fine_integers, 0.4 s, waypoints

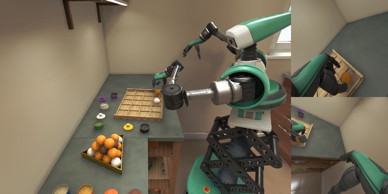R 421 -209 250, 0 0 -100, 100 0 0, 96, tips 15 -12 123, 21 106 124, 4 106 125, -13 107 122, -28 104 102. L 555 53 71, 14 2 -99, -98 -13 -14, 33, tips 15 -14 124, 15 -80 125, 7 -43 74, -10 -41 66, -21 -39 59. Camera 70 963 544, 48 -74 -47, -84 -54 -1
42072,-20946,25023,-22208,-22209,12,9600,1494,-1202,12307,2111,10563,12425,395,10632,12533,-1255,10667,12163,-2815,10435,10223,55466,5325,7062,-22886,19961,-1422,3289,1540,-1362,12424,1544,-7981,12516,661,-4320,7421,-1000,-4077,6555,-2108,-3897,5931

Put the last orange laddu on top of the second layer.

42072,-20922,25041,-22209,-22212,12,9600,1492,-1200,12307,2113,10562,12425,393,10631,12533,-1256,10666,12164,-2815,10434,10224,55443,5374,4279,-22894,19961,-1432,2450,1540,-1862,12424,1545,-7378,12519,662,-4321,7432,-1004,-4078,6561,-2151,-3899,5881
